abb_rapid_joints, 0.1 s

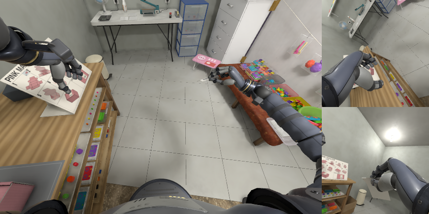R joints 25 58 -28 86 -12 46 94, 576 -266 219, 37 83 -41, 43 24 87, 0, tips 15 40 123, 23 52 125, 6 51 125, -10 43 56, -22 42 51. L joints 91 65 -58 131 75 -102 50, 439 268 324, 2 17 -99, -100 9 0, 51, tips 15 -14 124, 21 -80 125, 4 -80 125, -12 -80 121, -28 -82 109. Torso joints 633. Base. Head -3 52. Camera 125 -4 578, 62 -3 -78, -5 -100 0
T_ROB_R: MoveAbsJ [25.5,58.3,-27.8,86.2,-11.9,45.9,93.8], vmax, fine, tool0;
T_ROB_R: g_MoveTo 0.0;
T_ROB_R: Set_thumb [14.5,40.1,123.3];
T_ROB_R: Set_index [23.2,51.8,125.1];
T_ROB_R: Set_middle [6.5,51.3,124.7];
T_ROB_R: Set_ring [-10.4,42.8,56.2];
T_ROB_R: Set_little [-22.0,42.0,50.7];
T_ROB_L: MoveAbsJ [91.1,65.4,-58.4,130.9,74.9,-101.5,50.0], vmax, fine, tool0;
T_ROB_L: g_MoveTo 50.7;
T_ROB_L: Set_thumb [15.2,-14.0,124.4];
T_ROB_L: Set_index [21.1,-79.8,125.2];
T_ROB_L: Set_middle [4.4,-79.7,125.1];
T_ROB_L: Set_ring [-12.2,-80.1,121.3];
T_ROB_L: Set_little [-27.8,-82.1,109.0];
Set_torso [632.6];
Set_base [0.0,0.0,0.0];
Set_head [-2.6,51.6];

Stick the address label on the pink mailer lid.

T_ROB_R: MoveAbsJ [25.4,58.4,-27.8,86.5,-11.9,45.7,93.8], vmax, fine, tool0;
T_ROB_R: Set_thumb [14.3,47.4,120.3];
T_ROB_R: Set_index [22.4,48.7,123.6];
T_ROB_R: Set_middle [5.7,47.1,122.3];
T_ROB_R: Set_ring [-10.6,43.1,56.1];
T_ROB_R: Set_little [-21.7,42.0,50.7];
T_ROB_L: MoveAbsJ [91.1,65.7,-58.3,131.0,75.0,-101.5,50.0], vmax, fine, tool0;
T_ROB_L: g_MoveTo 51.1;
T_ROB_L: Set_thumb [15.4,-13.4,124.6];
T_ROB_L: Set_middle [4.5,-79.9,124.6];
T_ROB_L: Set_little [-27.7,-82.2,108.9];
Set_base [0.4,0.0,1.7];
